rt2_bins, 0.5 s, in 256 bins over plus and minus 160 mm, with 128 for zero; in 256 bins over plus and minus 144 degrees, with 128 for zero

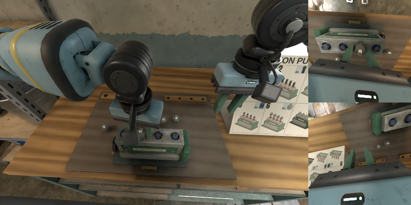R 421 -171 209, 0 0 -100, -1 100 0, 28. L 374 52 144, 0 0 -100, 18 98 0, 38. Base. Head 3 48. Camera 196 4 471, 67 4 -74, 6 -100 0

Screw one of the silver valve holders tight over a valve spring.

0 128 128 128 128 128 128 190 128 128 128 128 128 173 168 128 128 128 128 128
